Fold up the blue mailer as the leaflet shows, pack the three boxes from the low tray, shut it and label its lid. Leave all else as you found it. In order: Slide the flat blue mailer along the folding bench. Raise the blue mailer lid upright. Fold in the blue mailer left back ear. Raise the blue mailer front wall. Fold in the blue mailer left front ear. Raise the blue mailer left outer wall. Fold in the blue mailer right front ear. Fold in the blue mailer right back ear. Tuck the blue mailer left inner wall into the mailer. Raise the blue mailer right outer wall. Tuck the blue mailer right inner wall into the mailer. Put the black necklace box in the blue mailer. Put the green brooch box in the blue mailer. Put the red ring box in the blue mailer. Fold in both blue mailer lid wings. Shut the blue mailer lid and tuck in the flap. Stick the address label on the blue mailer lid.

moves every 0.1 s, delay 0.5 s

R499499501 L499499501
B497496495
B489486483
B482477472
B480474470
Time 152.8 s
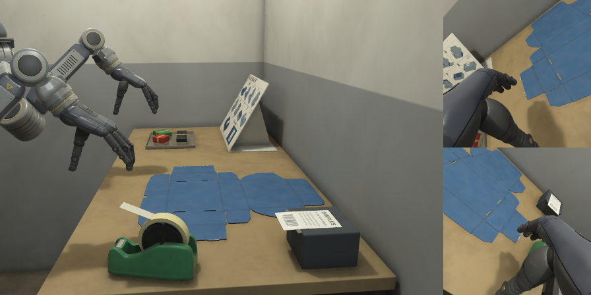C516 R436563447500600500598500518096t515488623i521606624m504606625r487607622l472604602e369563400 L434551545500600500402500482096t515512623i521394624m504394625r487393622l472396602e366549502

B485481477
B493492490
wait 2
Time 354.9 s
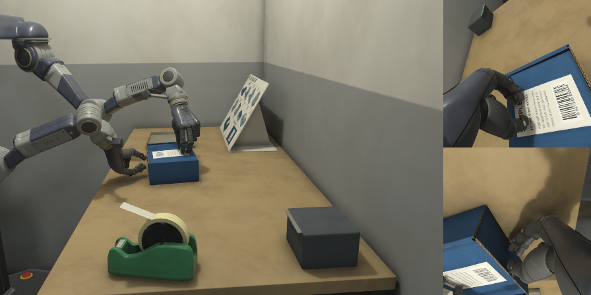C516 R437592541565527571468595494011t514534624i524560626m507560626r490540566l478539560e342582504 L469583550500600503454497589025t515473624i524432625m506433625r490460566l479461559e390559583

L479509497i500499501m501496503
Rt502499501 L479509497
L480510497i500501500m501497502
Rt502498500 L480510497m501497502
L480510497i500501500m501498501
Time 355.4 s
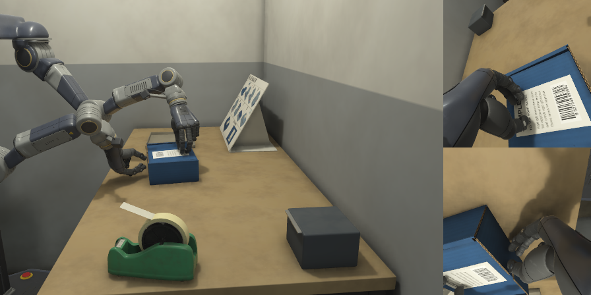C516 R437592540565527571468595494011t514534624i524560626m507560626r490540566l478539560e342582504 L468583550500600503454497589026t515473624i524432626m506432625r490460566l479461559e389560583

Rt502498500 L480510497
L480509497i500501500
L480509498i501500500
Rt503498501 L481509498m501498502
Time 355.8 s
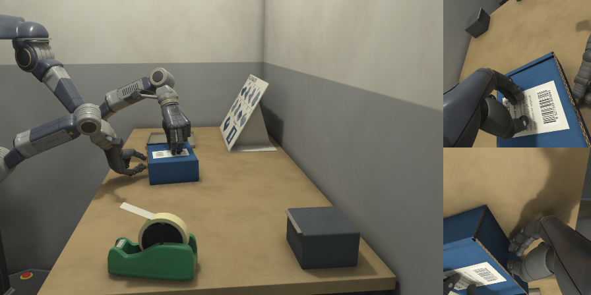C516 R437592540565526571468595494011t514534625i524560626m507560626r490540566l478539560e341582504 L461583548500600503454497589026t515473624i524432626m506432626r490460566l479461559e384565582

L484509498
hold
L495508500m501497502
Rt503497500
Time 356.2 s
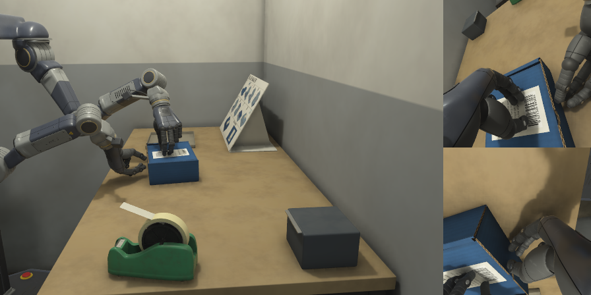C516 R437592541565527571468595494011t514534624i524560626m507560626r490540566l478539560e342582504 L454583547500600503454497589024t515473624i523434626m506433626r490460566l479461559e380569582

hold
hold
Li500498500m500496502
Rt503488501i500509500m500509500 L497500502t500508500i500489500m500486501
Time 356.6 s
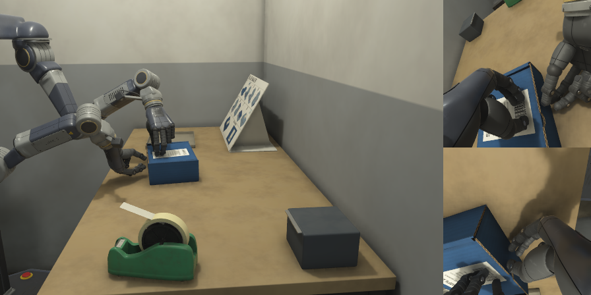C516 R437592541565527571469595494011t515534624i524560626m507560626r490540566l478539560e341582504 L449584546500600503454497589023t515473624i524434625m507434625r490460566l479461559e376571582

Rt503486501 L497487502t500511500i500484500m500482501
R493497498t502485501 L495475511498498499500i500489500m500483500
R480492494t500491500 L492470527494495496500i500497500m500497499
R476483486t498500500 L488474540492492494500i500502500m500504499e491509508
R485470477501500498500t498505500 L487479545491491493500m500506500
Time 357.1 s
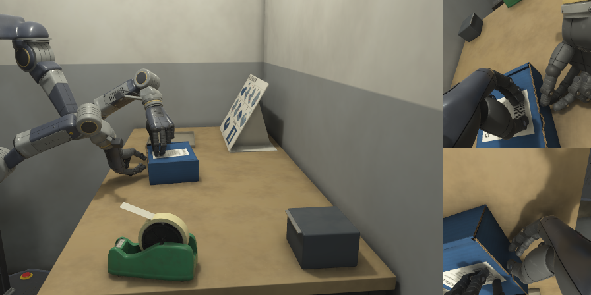C516 R437592541565527571468595493012t515533624i524560626m507561626r490540566l478539560e342582504 L448584546499600504454496589024t515473624i524434625m507434625r490460566l479461559e376571582

R495465473502500494500 L487483546491491493500
R502468475503500489500t499504500 L488484546491490493500i500501500
R504471478503500485500 L488483546490490493500
R504473480503500483500 L487483546490491493500
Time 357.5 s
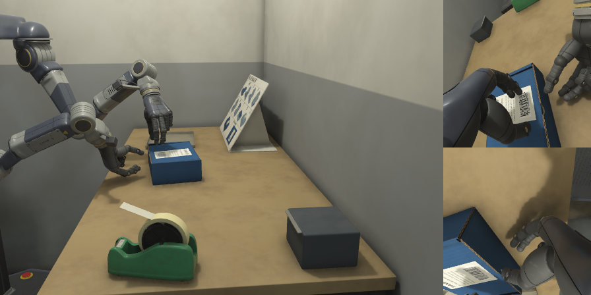C516 R432590538565527571468595494036t517518625i524569626m507569626r490540566l478539560e339583504 L446574554502600498450503586049t515483624i524421625m507418626r490460566l479461559e377571583

R504476482503500483500 L487485542491492494500
R504480485503500486500 L489487536493493495500
R503486489503500490500 L493491524495495497500
R501494495 L497497510
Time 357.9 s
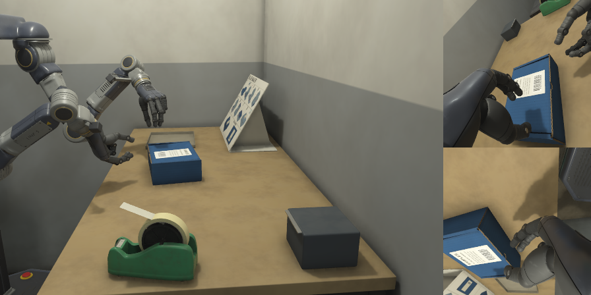C516 R431575527568516572480598497030t515524625i524569626m507569626r490540566l478539560e339584502 L441566574515598485438521576046t515484624i524423626m507423626r490460566l479461559e371576589

hold
hold
hold
L499499500
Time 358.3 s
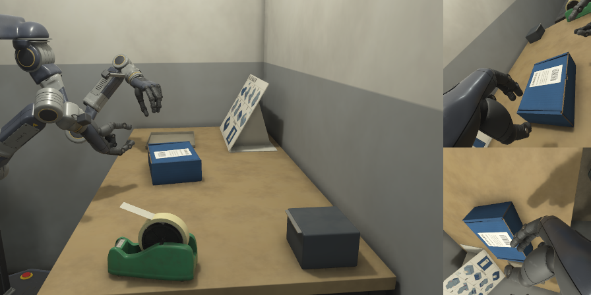C516 R433564520569497572503600501030t515524625i524569626m507569626r490540566l478539560e337584501 L437559591527593475433536564046t515484624i524423626m507423626r490460566l479461559e369578594

L499499500500500499500
R498499501
hold
R498500500
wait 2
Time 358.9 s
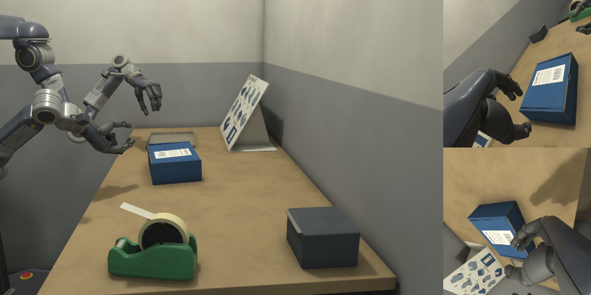C516 R433563519569495572505600502030t515524625i524569626m507569626r490540566l478539560e336584500 L437559592527593474432537564046t515484624i524423626m507423626r490460566l479461559e369578594

hold
hold
hold
hold
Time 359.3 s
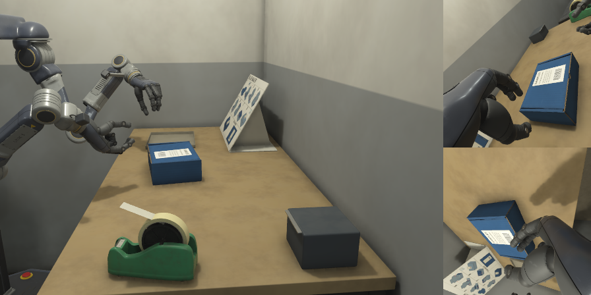C516 R433563520569495572505600502030t515524625i524569626m507569626r490540566l478539560e336585500 L437559592528593474433538563046t515484624i524423626m507423626r490460566l479461559e369579594

hold
hold
hold
hold
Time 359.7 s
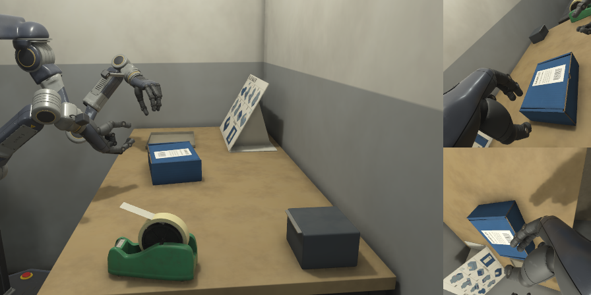C516 R433563520569495572505600502030t515524625i524569626m507569626r490540566l478539560e336585500 L437559592528593474433538563046t515484624i524423626m507423626r490460566l479461559e369579594

hold
hold
hold
hold
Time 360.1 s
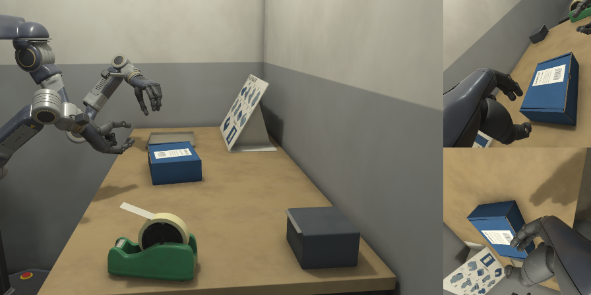C516 R433563520569495572505600502030t515524625i524569626m507569626r490540566l478539560e336585500 L437559592528593474433538563046t515484624i524423626m507423626r490460566l479461559e369579594

done
